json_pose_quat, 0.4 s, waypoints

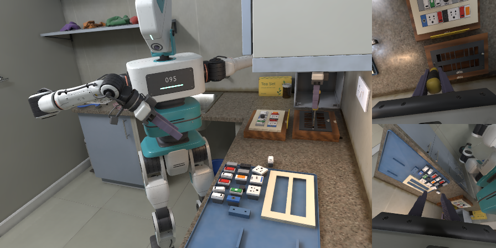R 421 -59 283, 0 67 -75, -100 0 0, 46. L 220 673 176, 1 -1 -100, -75 66 -1, 29. Base. Camera 1238 -209 666, -90 21 -39, 27 96 -11
{"right": {"position": [0.421, -0.059, 0.283], "rotation": [0.252, -0.660, 0.661, 0.253], "gripper": 0.046}, "left": {"position": [0.220, 0.673, 0.176], "rotation": [0.001, -0.414, 0.910, -0.006], "gripper": 0.029}, "base": [0.000, 0.000, 0.000]}

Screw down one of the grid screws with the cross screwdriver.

{"right": {"position": [0.421, -0.059, 0.284]}, "left": {"position": [0.219, 0.674, 0.176], "rotation": [0.004, 0.045, 0.999, -0.009], "gripper": 0.000}}
